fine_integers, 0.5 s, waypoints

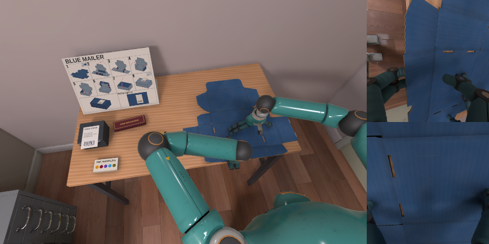R 539 -64 -3, 5 1 -100, 1 100 1, 126, tips 0 -103 125, 12 103 128, -12 103 128. L 421 76 31, 35 -6 -93, 94 -1 35, 55, tips 0 35 133, 12 -36 134, -12 -37 134. Base. Camera 103 294 880, 52 -3 -85, -14 -99 -5
53908,-6397,-344,138,30945,218,12610,0,-10263,12505,1152,10254,12828,-1152,10321,12788,42137,7634,3127,20248,19776,3031,5514,0,3535,13270,1152,-3640,13414,-1151,-3738,13438,0,0,0

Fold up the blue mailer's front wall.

53726,-6517,-1673,138,31047,186,12610,0,-10049,12608,1151,9979,13010,-1151,10284,12794,48356,8786,6127,21059,20531,-789,4058,0,3538,13239,1152,-3296,13412,-1151,-3282,13342,-47,-27,-1
